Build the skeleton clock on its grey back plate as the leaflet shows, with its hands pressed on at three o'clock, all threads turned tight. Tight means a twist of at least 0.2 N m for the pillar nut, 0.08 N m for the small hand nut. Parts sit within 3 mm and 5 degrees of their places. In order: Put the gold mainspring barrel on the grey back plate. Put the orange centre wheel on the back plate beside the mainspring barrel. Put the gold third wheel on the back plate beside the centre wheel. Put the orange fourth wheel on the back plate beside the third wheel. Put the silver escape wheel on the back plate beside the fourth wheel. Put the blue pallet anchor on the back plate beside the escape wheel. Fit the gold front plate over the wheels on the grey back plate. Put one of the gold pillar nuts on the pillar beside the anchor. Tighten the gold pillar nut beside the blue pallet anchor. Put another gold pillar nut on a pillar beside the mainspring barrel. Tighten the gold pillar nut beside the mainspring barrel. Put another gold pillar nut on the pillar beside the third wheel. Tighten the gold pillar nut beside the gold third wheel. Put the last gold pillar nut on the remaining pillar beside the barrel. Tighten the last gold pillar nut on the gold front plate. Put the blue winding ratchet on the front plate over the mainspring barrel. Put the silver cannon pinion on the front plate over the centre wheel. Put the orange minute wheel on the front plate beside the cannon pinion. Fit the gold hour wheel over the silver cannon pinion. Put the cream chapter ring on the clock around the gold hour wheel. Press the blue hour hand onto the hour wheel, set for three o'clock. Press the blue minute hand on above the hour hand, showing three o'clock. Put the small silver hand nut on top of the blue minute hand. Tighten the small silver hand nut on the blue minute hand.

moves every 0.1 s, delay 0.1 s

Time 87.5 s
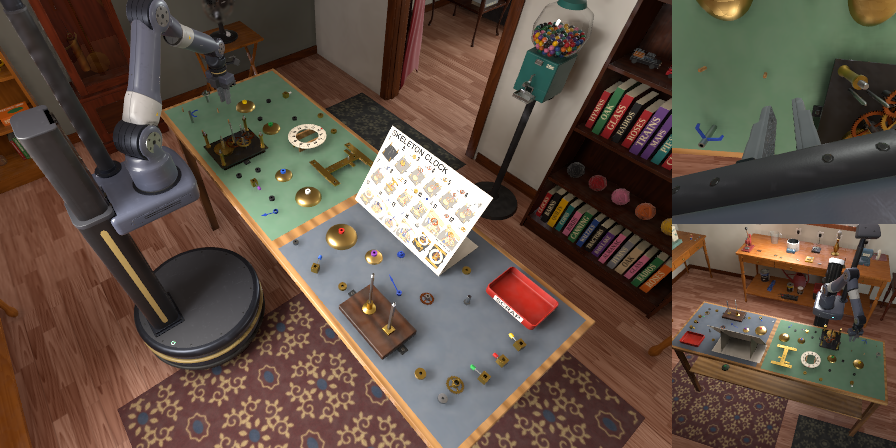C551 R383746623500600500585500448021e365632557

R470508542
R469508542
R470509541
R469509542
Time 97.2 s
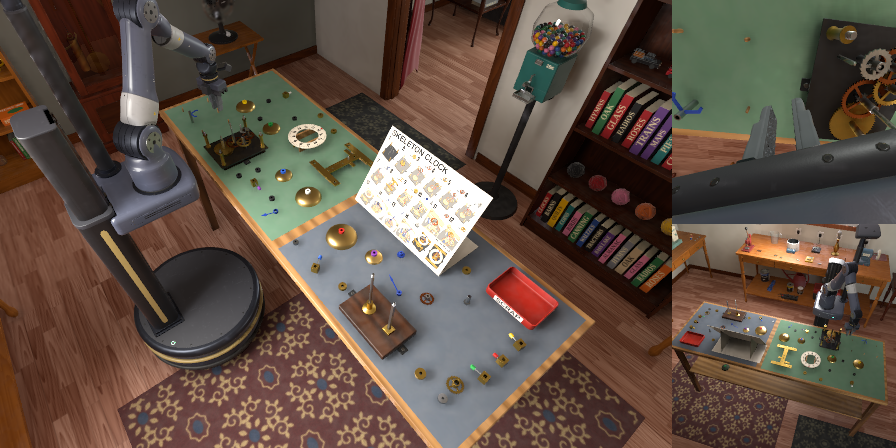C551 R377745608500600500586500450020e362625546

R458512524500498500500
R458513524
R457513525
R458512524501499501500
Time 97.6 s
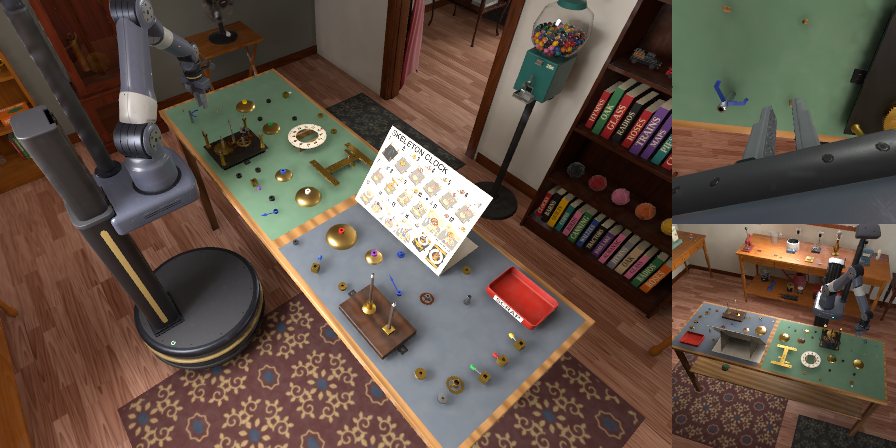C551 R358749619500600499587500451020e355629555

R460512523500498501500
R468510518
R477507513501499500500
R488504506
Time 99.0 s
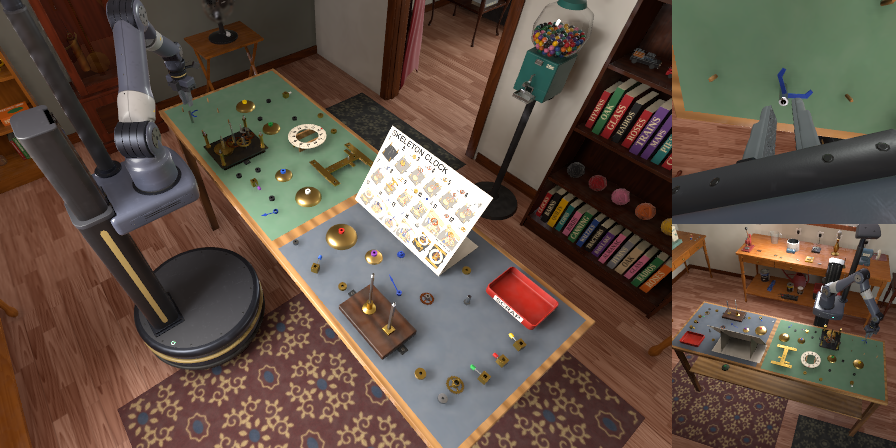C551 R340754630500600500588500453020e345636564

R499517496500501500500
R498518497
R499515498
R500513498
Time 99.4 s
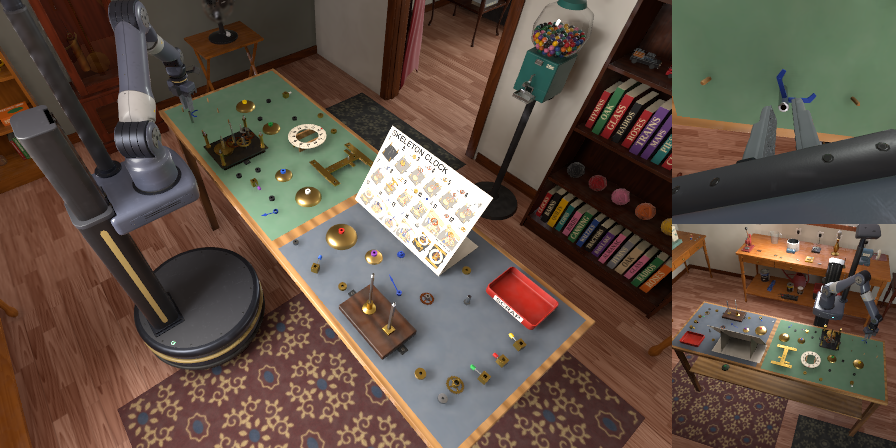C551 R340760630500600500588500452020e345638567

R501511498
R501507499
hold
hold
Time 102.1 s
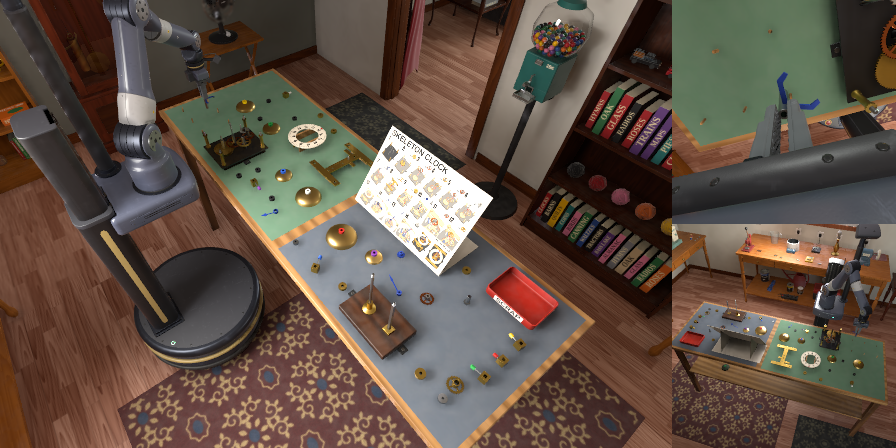C551 R368736615499600500555501417011e357623545

R538487479499518500500
R538488479499518500500
R539489479500519499500
R538491479500519499500
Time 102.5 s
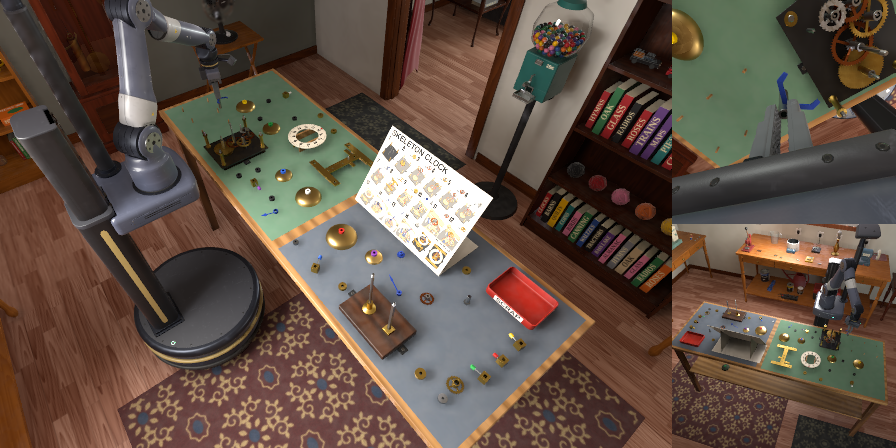C551 R385730606499600500530500405011e362621538

R537495480500518500500
R528513485500513500500
R517532490500508500500
R507538495
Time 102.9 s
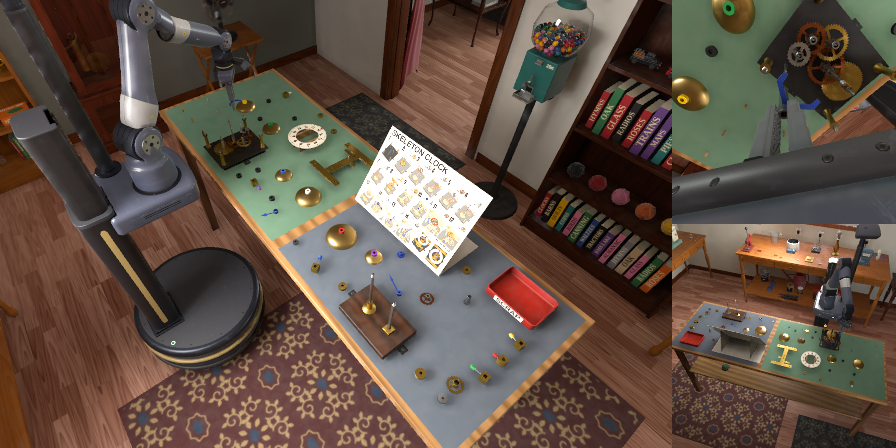C551 R399729598499600501505501400011e367620535

R502531497
R500517498
hold
hold
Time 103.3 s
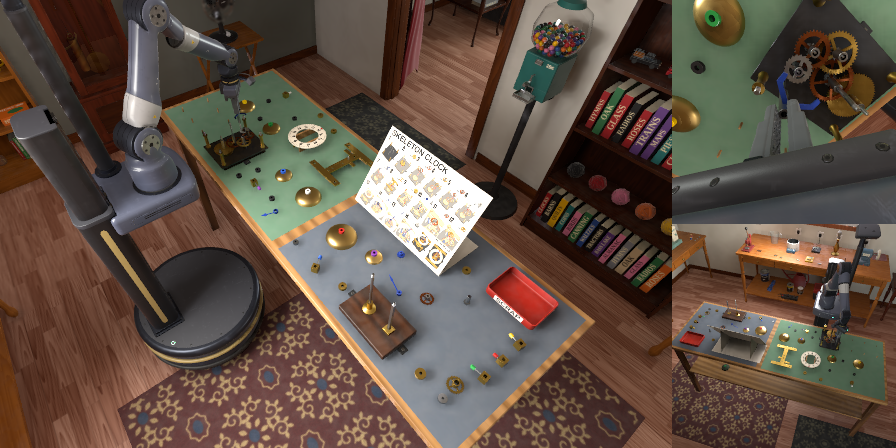C551 R401742597499600500502500400011e371624541

R501501499
hold
R501503499500499500500
R501505498500497500500
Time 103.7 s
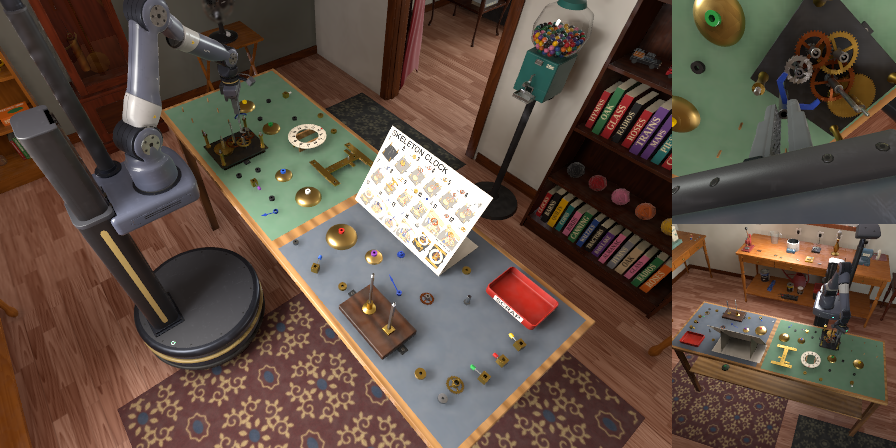C551 R401742597499600500502500400011e371624541

R500507498
R500508498
R500510499
R501513499
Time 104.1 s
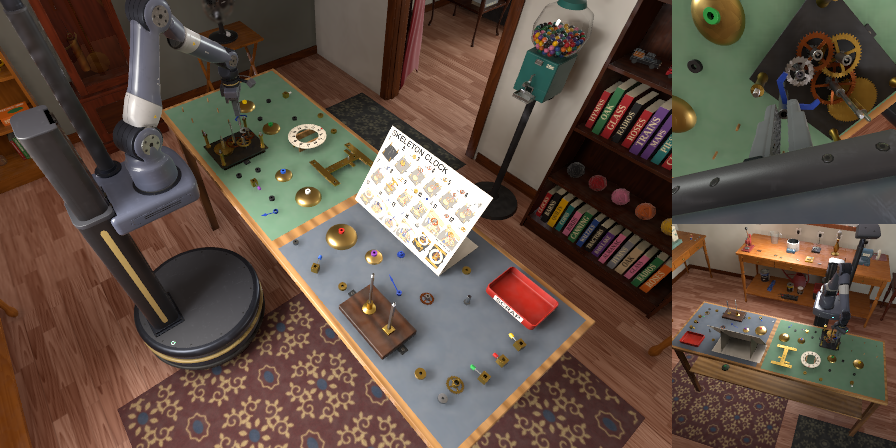C551 R401744597500600500505500400011e372625542

R501518499
R501522498
R501522499
R500520499
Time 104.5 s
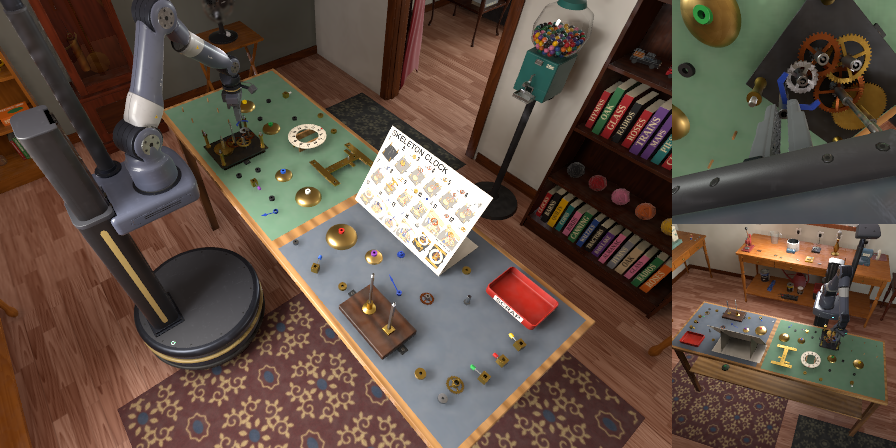C551 R401751597499600500505500400011e375628546

R500515499
R501510498
R501505498500500500504
hold
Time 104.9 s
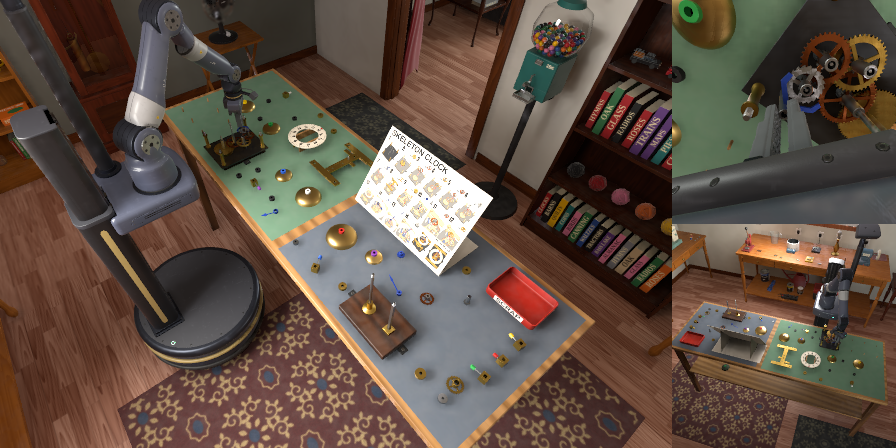C551 R401757597500600500505500400011e377631550

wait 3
R501503499
R501502499
R501503499
R501504499
R501505499
hold
hold
R501502499
R501500499500499500500
R501500499500494500500
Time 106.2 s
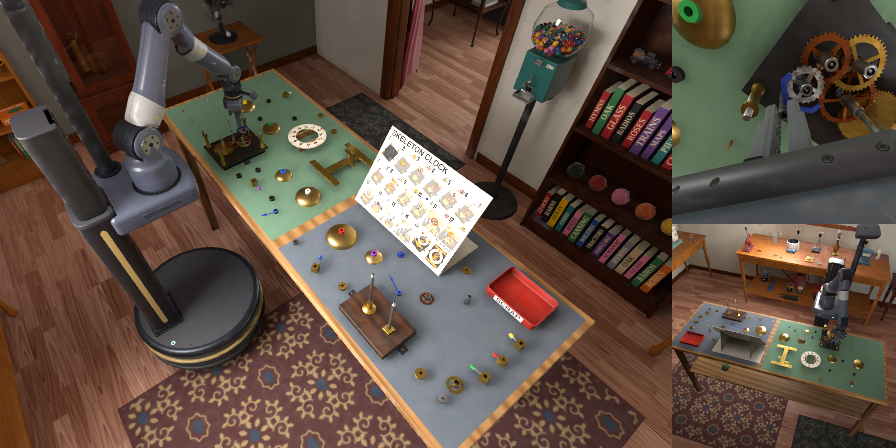C551 R401757597500600500505500400011e377631550

R501500499501490500500
R501502499501492500500
R501504499
hold
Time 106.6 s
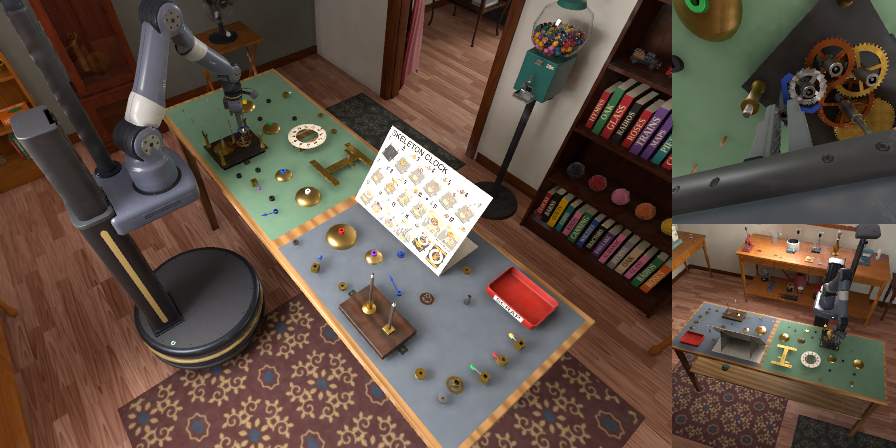C551 R401758597500600500515500401011e377631550

hold
R501501499500500500510
hold
hold
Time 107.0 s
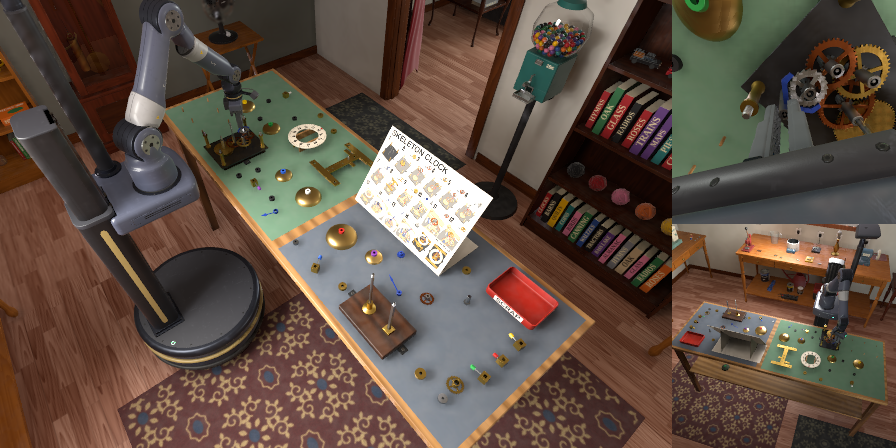C551 R401758598500600500515500401016e377631550

hold
R501499498
R501490498
R502479498500500500524
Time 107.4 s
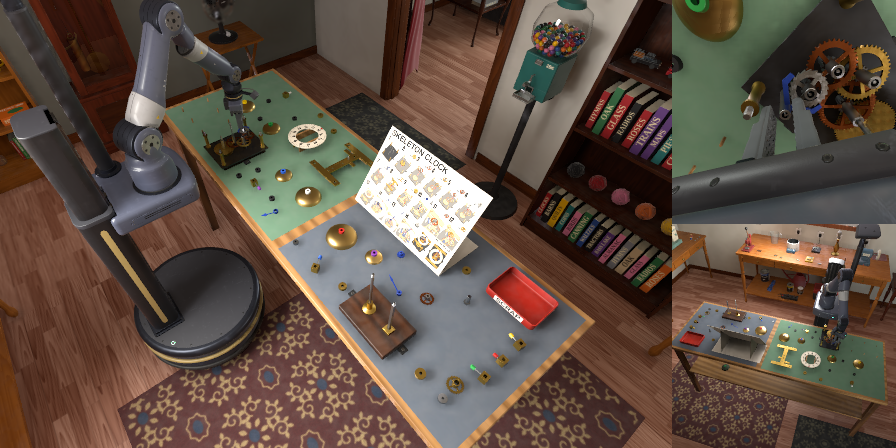C551 R401758598500600500515500401021e377631550

R509470495500499500500
R520467490500497500500
R533478484500495500500
R544491480500494500500
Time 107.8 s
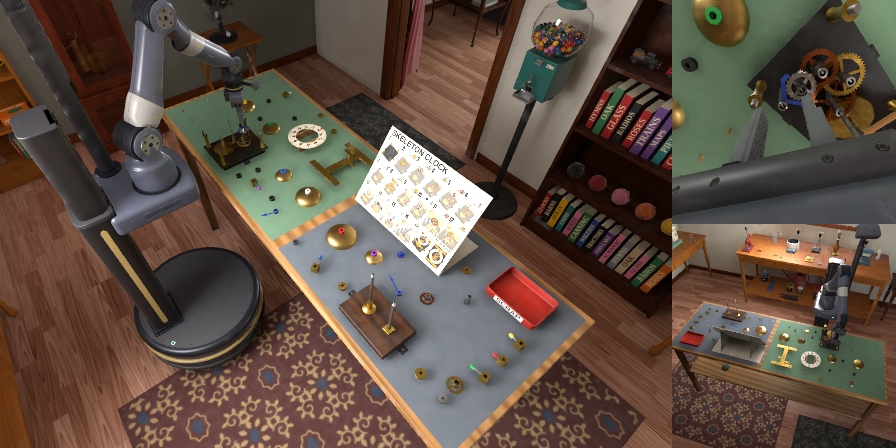C551 R405746596500600500518500402044e375626543

R550499478500494501500
R550501478500494500500
R550504478500494500500
R549507478500494500500
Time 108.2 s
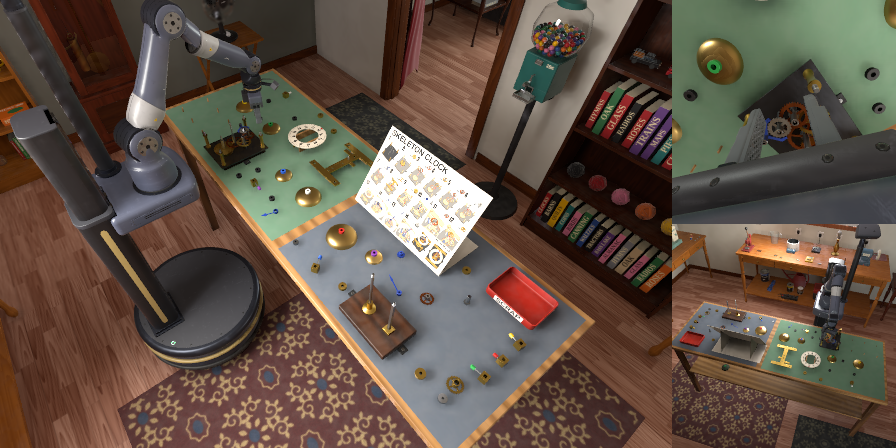C551 R425744587499600501526501404045e384628539

R549509478499493500500
R548510479500493499500
R548510479500494499500
R549510478500494500500
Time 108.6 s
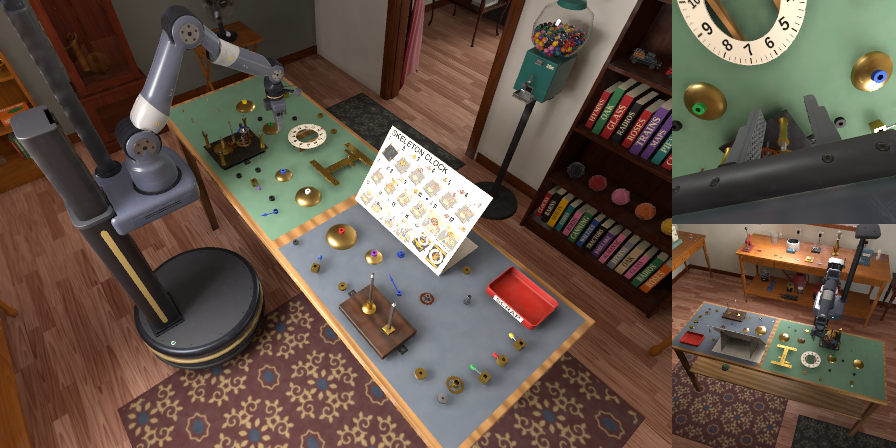C551 R446747578499600500536500407045e396634537

R549510479500494500500
R548510479500494500500
R548510478500494499500
R548510478500494499500
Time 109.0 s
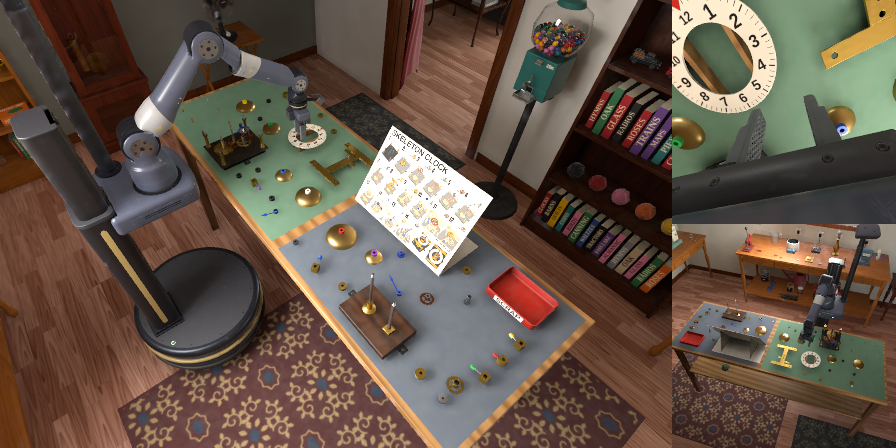C551 R468751569499600500544501410045e409644534

R549510479500493500500
R549510479500493500500
R548510479500494499500
R546509480500494499500
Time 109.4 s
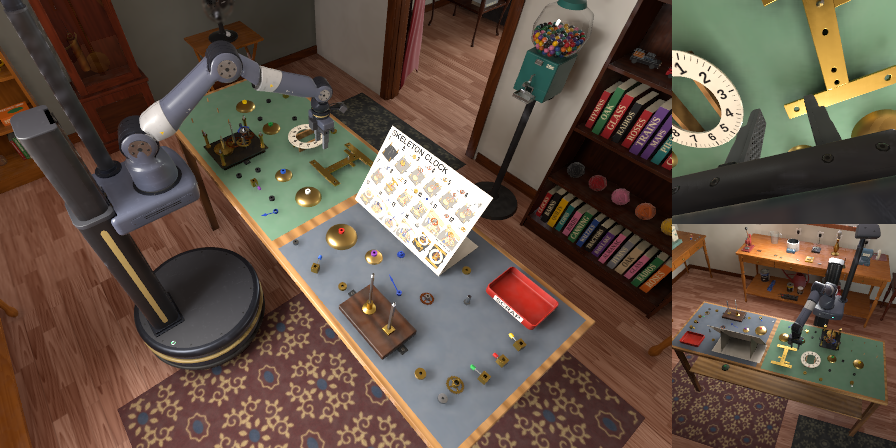C551 R488755561499600500553501415045e421658530

R538508484500495499500
R529506488500497499500
R517503493
hold
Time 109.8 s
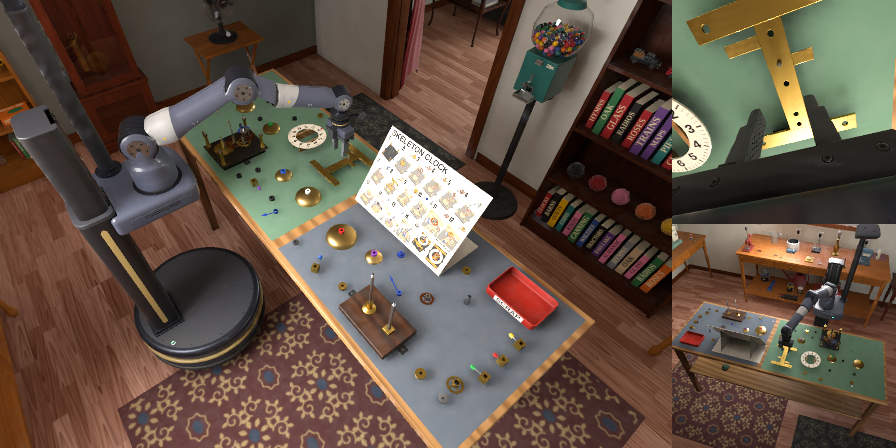C551 R504758554499600500559500419045e430675527

R502500499500500500500
hold
hold
R502514501
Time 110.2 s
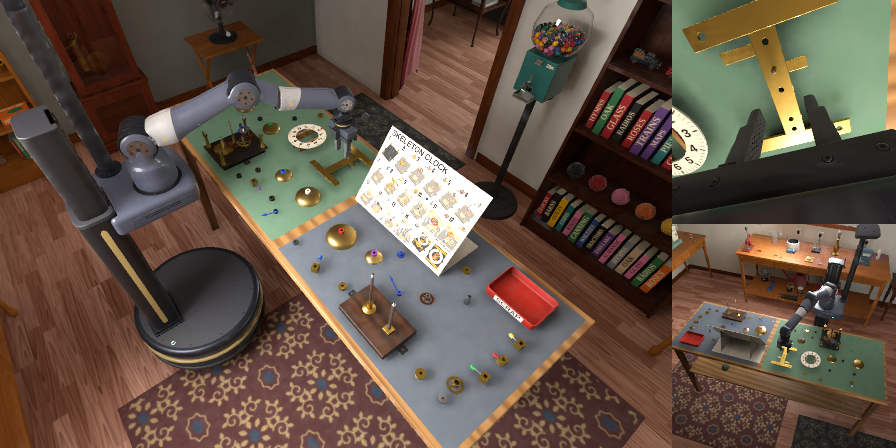C551 R505759553499600500559500419045e431677526

R502527503
R502530503
R503522501501500499500
R502519500
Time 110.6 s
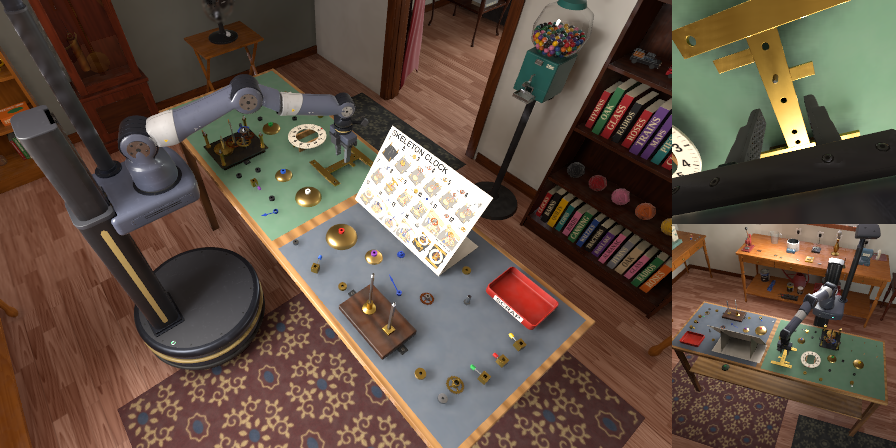C551 R506767554499600500559500419045e432682527

R501516499
R501511500
hold
hold
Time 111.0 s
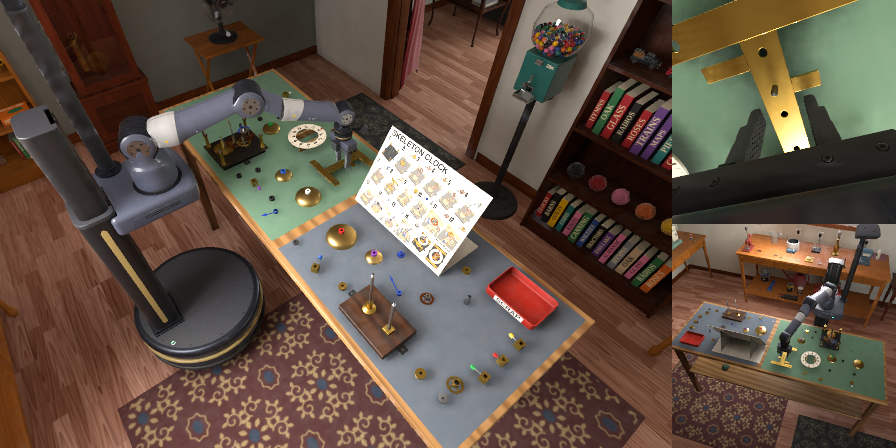C551 R506773554500600500559500419045e433686528

R501501499500500500476
hold
hold
hold
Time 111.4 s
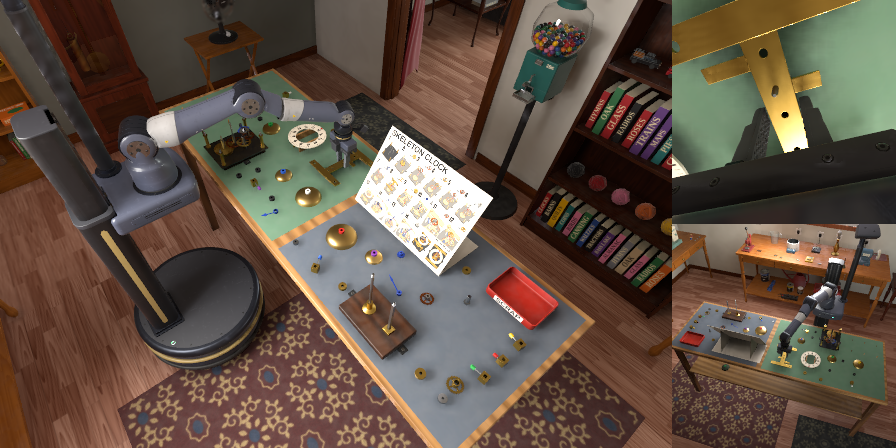C551 R506773554500600500559500419032e433686528

hold
hold
R501488499
R499475499
R490462502
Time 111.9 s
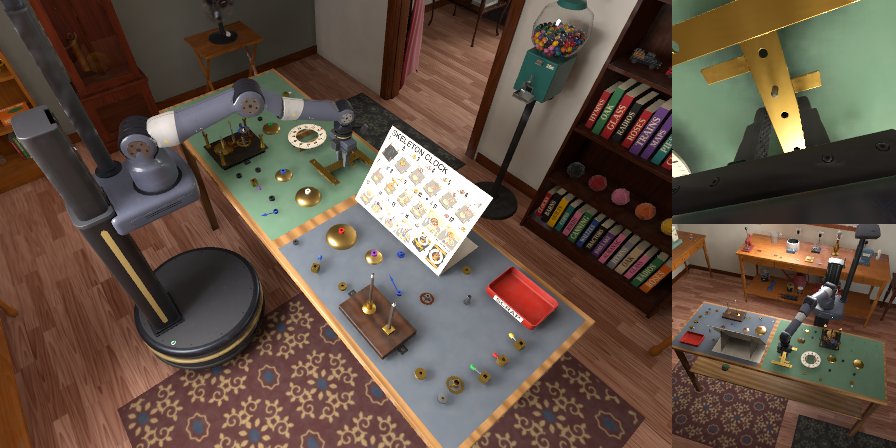C551 R506771554500600500559500419032e432685528

R478459504
R464465507
R455476509
R449481510
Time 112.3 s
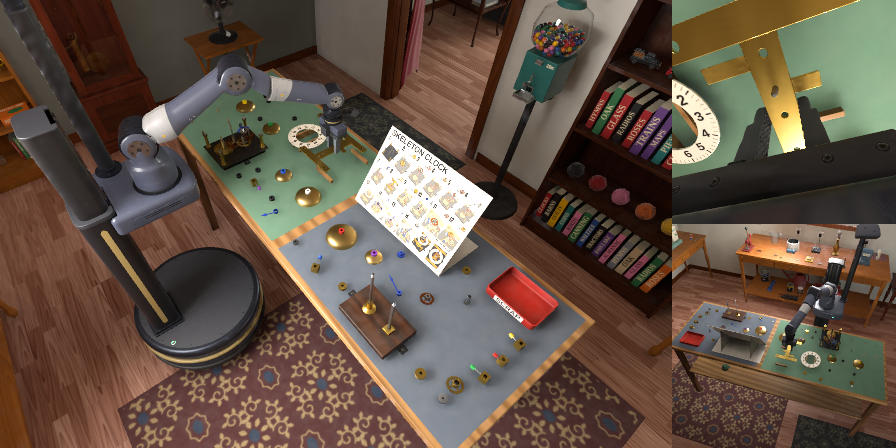C551 R494756557500600500559500419032e425665528

R449481510
R450481509
R450481510
R449481510
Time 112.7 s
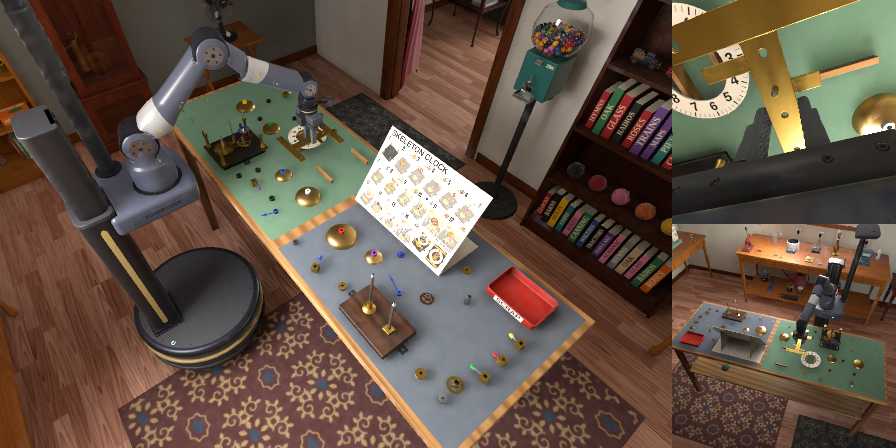C551 R473748562500600500559500419032e412645529

R449481510
R450481510
R450482510
R450484509
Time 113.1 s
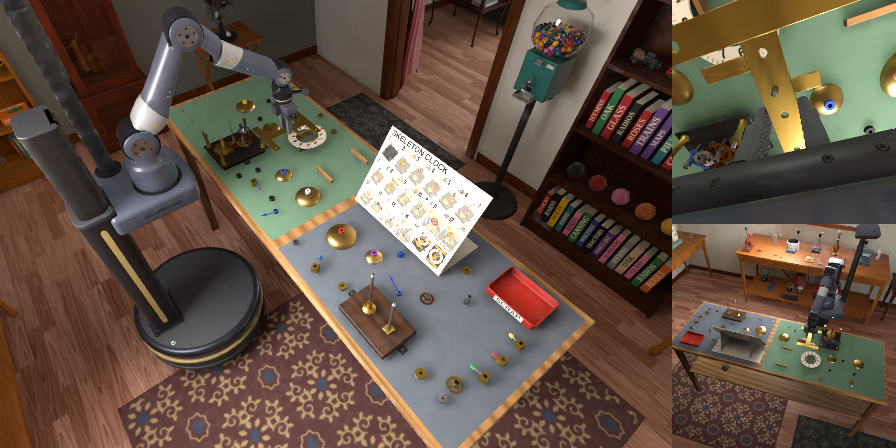C551 R450740567501600500559500419032e396632530

R449485510
R448489510
R448493510
R448497510
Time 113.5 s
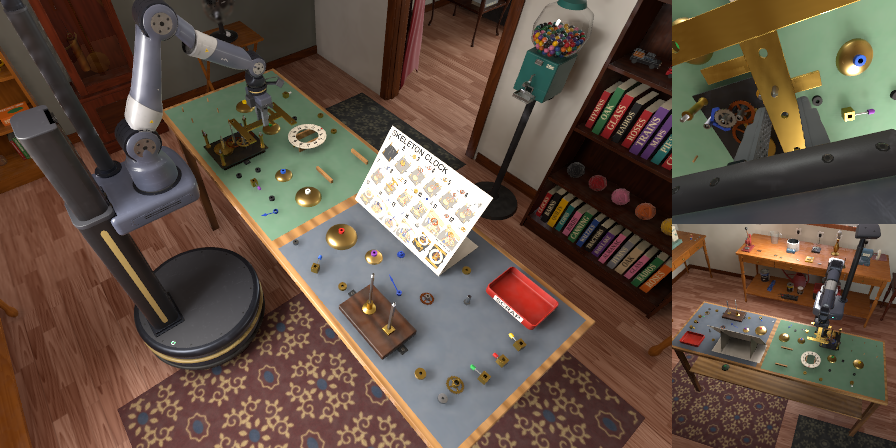C551 R428735572500600500559500419032e381623528

R448498511
R448501511500499501500
R452503510
R465507507
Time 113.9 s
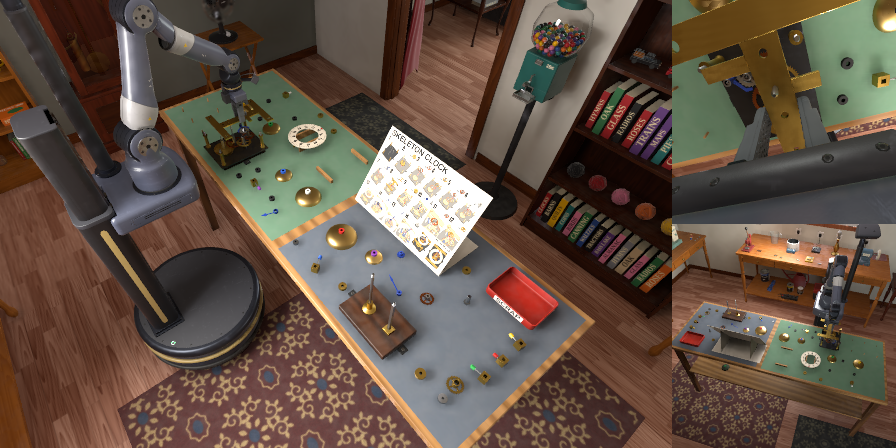C551 R405735577500600500559500420032e369618527

R478510504
R490507501
hold
R501499499
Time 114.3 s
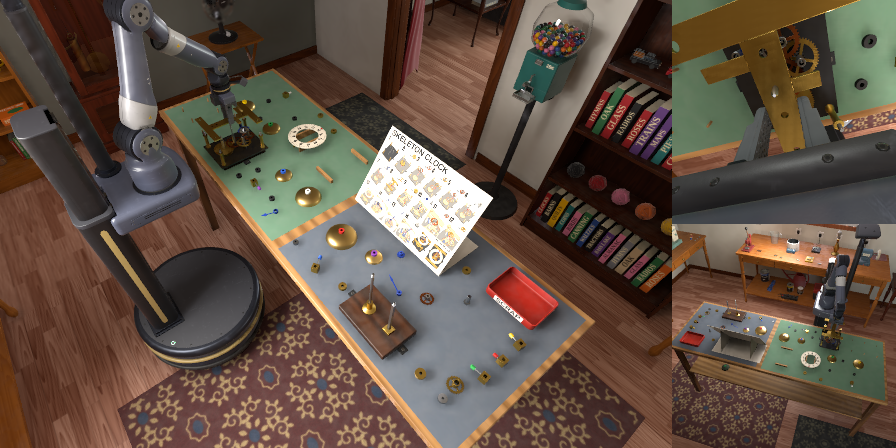C551 R396739579500600500560500420032e365618528

hold
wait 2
R503501499
R504503500500501500500
R503505500
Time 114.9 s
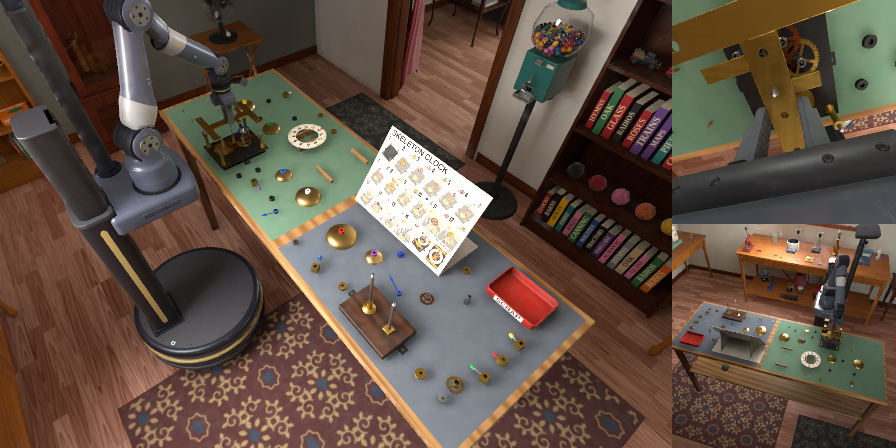C551 R397739579500600500559500420032e366618528

R502507499
R501511498
R500517498
R500527498
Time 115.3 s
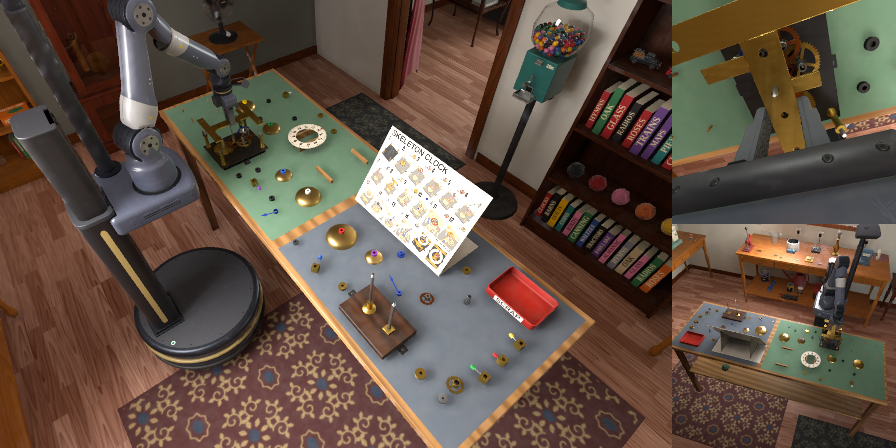C551 R398741580500600500559500419032e367619530

R500533498
R500531497499500500500
R500527497
R500522498
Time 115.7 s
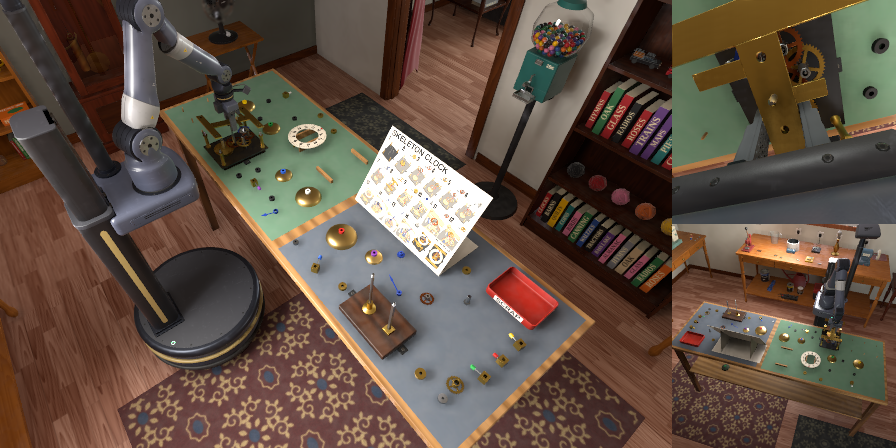C551 R398748580500600500559500419032e371621535

R500522498
R500522498
R500521497
R500520497
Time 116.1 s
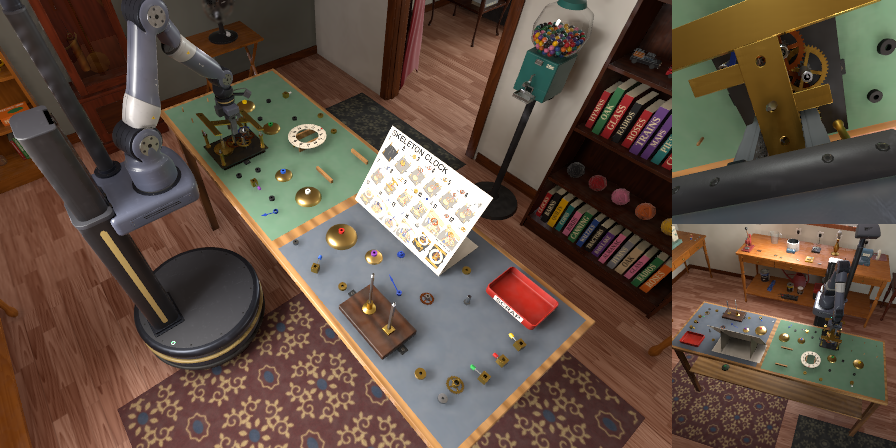C551 R398752580500600500559500419032e372623538

R500515497
hold
hold
R500507497
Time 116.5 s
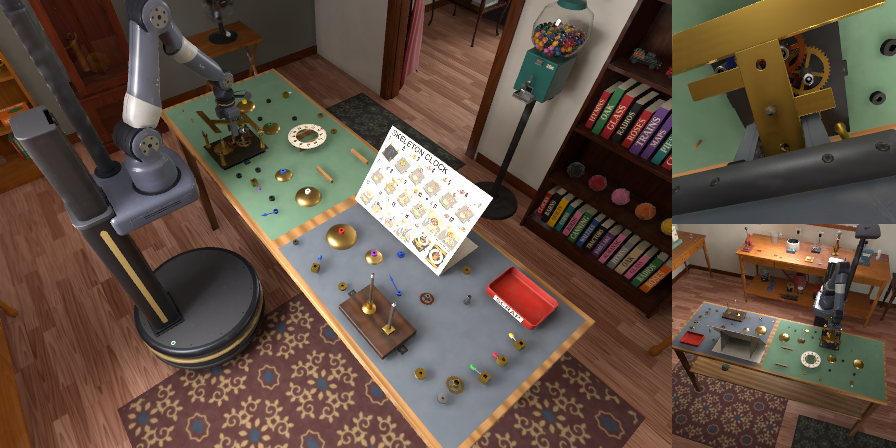C551 R398754580500600500559500419032e373624539

R500502497
R500497497
R500491498
R501480498
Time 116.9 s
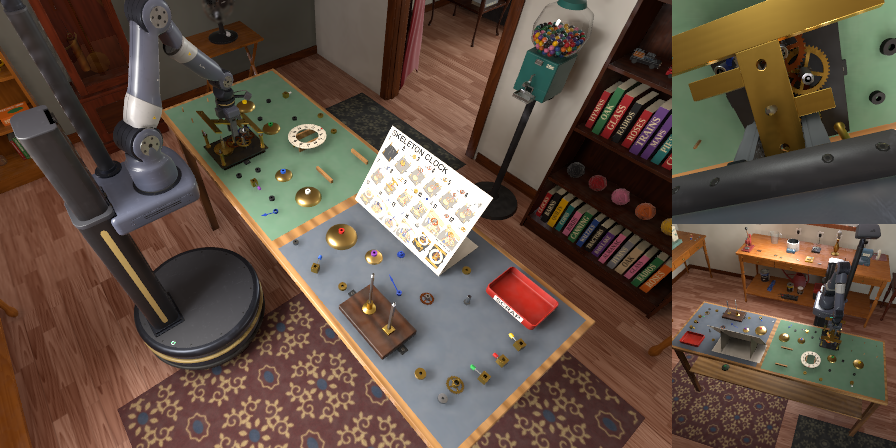C551 R397753579500600499559500419032e373624538

R501472498
R502468498
R505469498
R519474495
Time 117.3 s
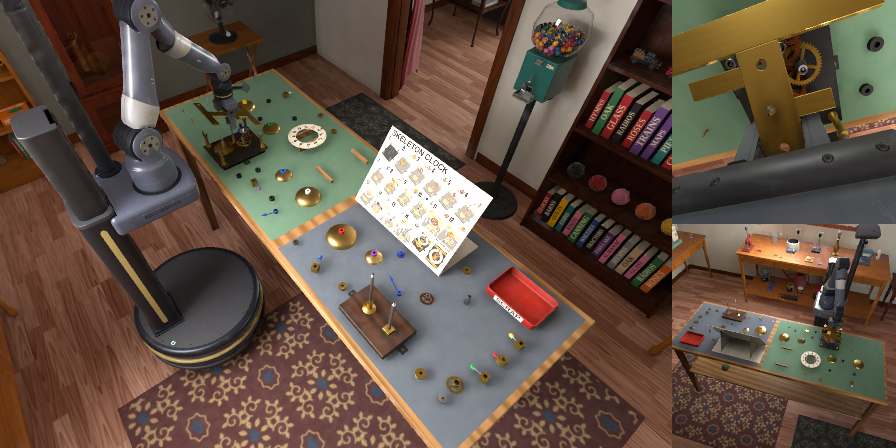C551 R397743579500600499559500419032e368620531

R534483491
R546494489
R550505488
R551511488
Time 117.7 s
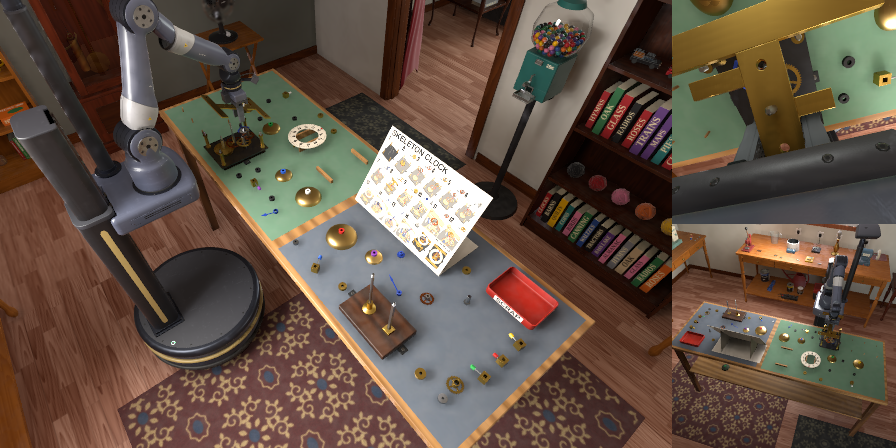C551 R410735576500600500559500419032e370619527

R551512488
R551513488
R551513488
R550513489
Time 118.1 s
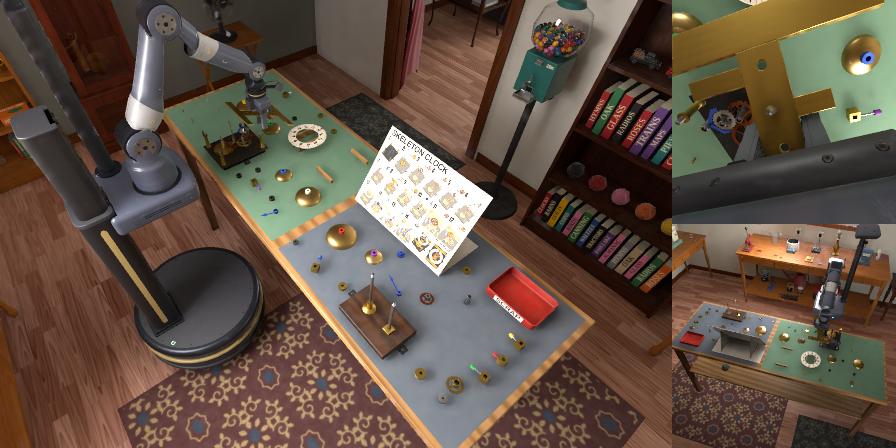C551 R432740572499600500559500419032e384625530

R551513489
R551513488
R551513488
R550512488
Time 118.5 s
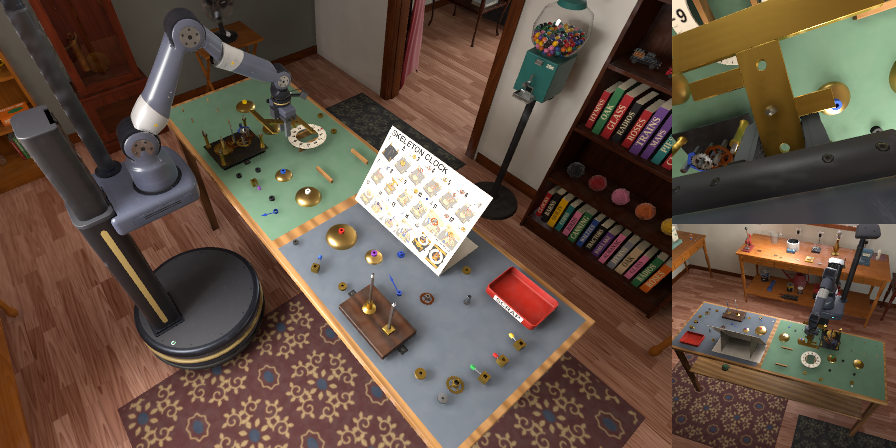C551 R454746567499600499559500419032e399634531

R550512489
R551512488
R550512489
R550512489
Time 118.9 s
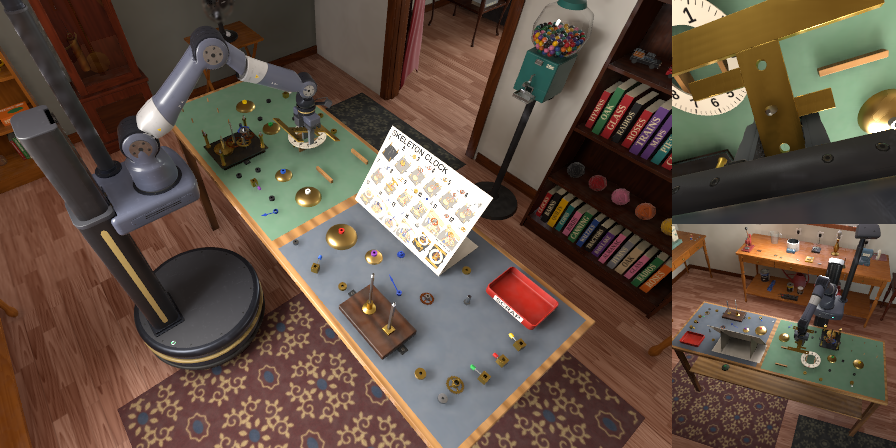C551 R475752562499600499559500419032e413647530

R550513489
R551513488
R548513489
R535519492
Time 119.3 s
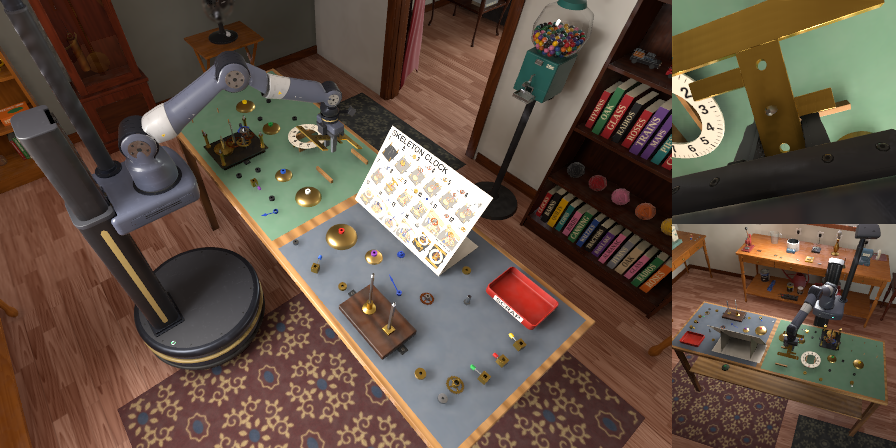C551 R497758557499600499559500419032e426666529

R522525496
R511526499
R504523500
R501513499
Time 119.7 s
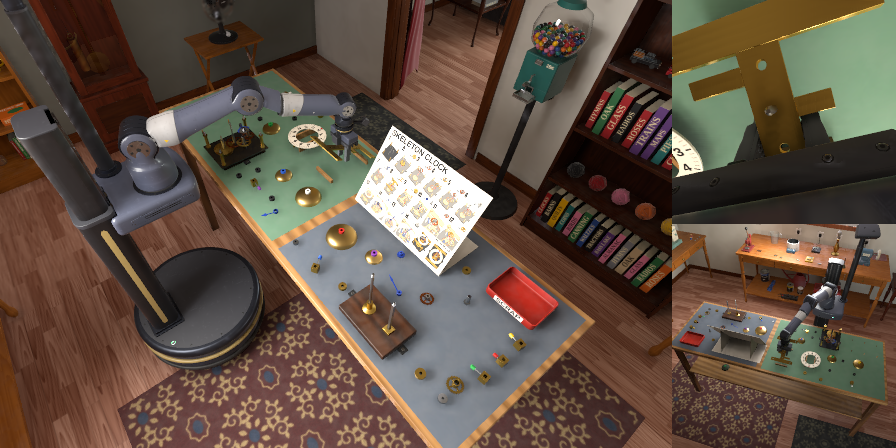C551 R507768555500600499559500419032e432684528

R501503500
hold
hold
hold
R501499499
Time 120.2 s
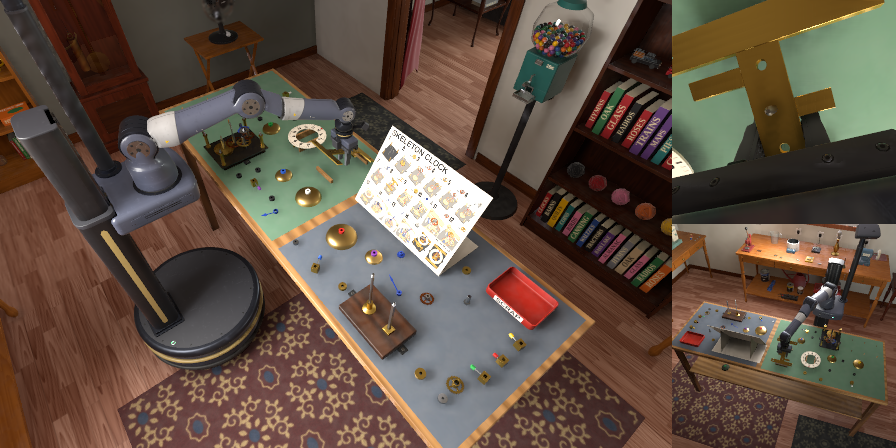C551 R507771555500600499559499419032e433686528

R501502499
R501506499
R501509499
R502510499
R502507500
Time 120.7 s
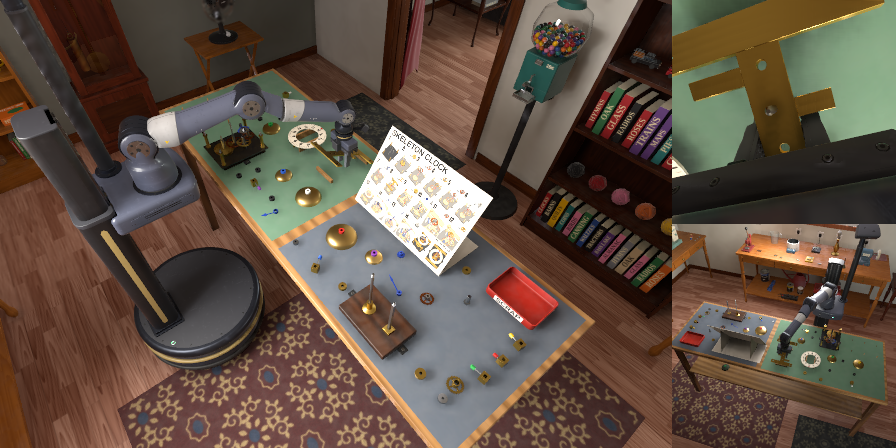C551 R507774555500600499559500419032e433688528

hold
R501500499
hold
hold
R501499499500500501508
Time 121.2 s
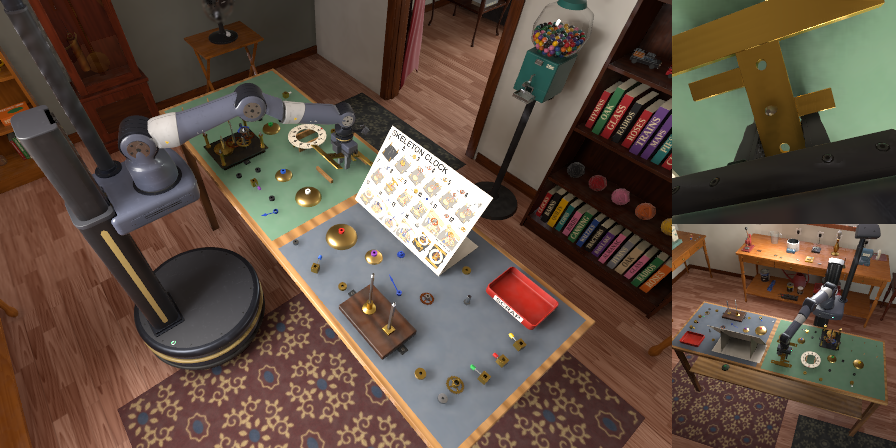C551 R507776555500600500559500419032e433689528

hold
hold
hold
hold
R501499499500500500509
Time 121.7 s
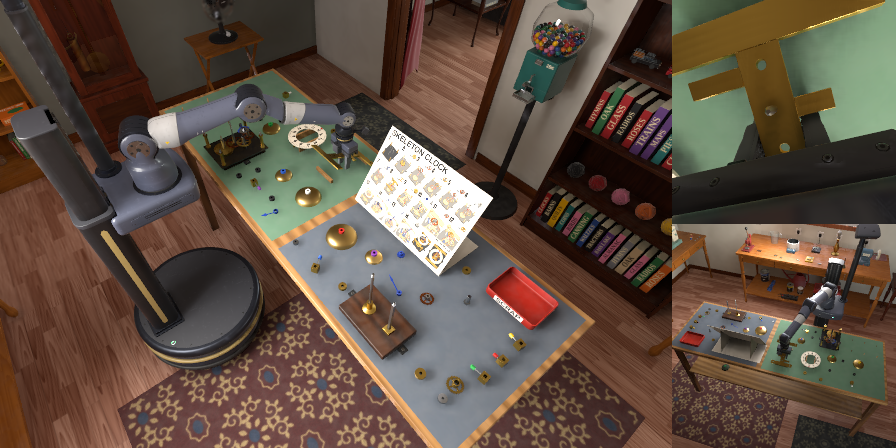C551 R507776555500600500559500419032e433690528

hold
R501501499
R501499499
hold
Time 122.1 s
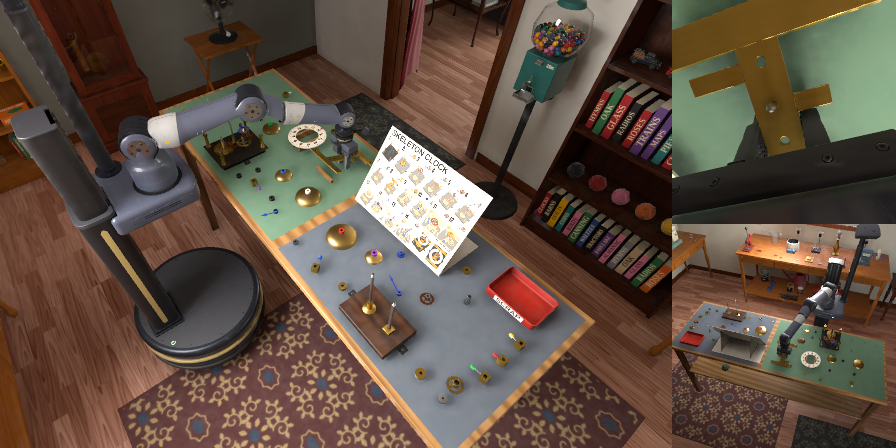C551 R507776555500600500559500419032e433690528

R501499500
R501499500
R502500499
hold
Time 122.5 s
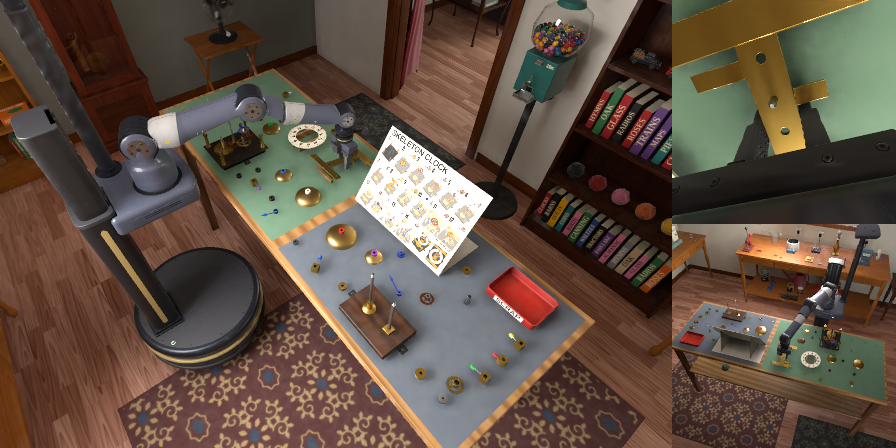C551 R507776555500600500559500419032e433690528

R501498499
R501499500
R501498500
hold
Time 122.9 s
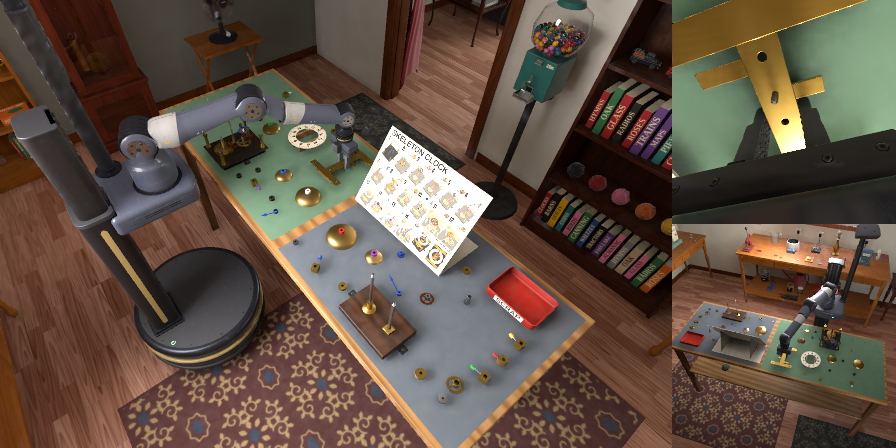C551 R507776555500600500559500419032e433690528

R501501499500500500510
R501502499500500500508
hold
hold
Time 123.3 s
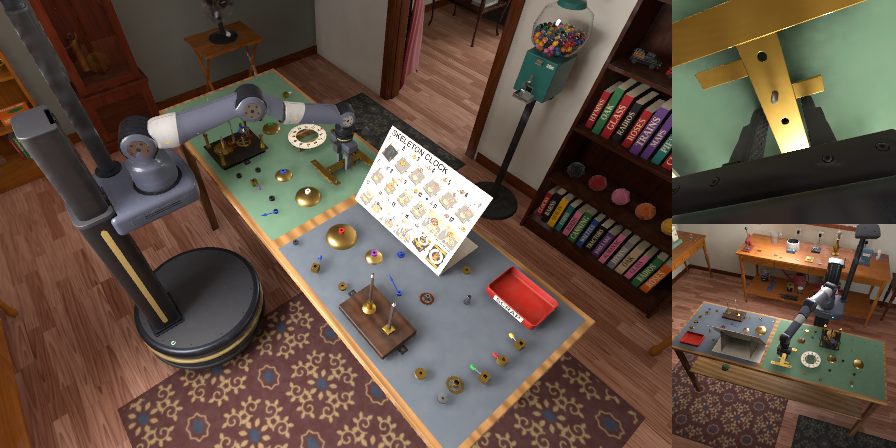C551 R507776555500600500559500419040e433690528

R501500499
R500495499
R499491498
R500493498
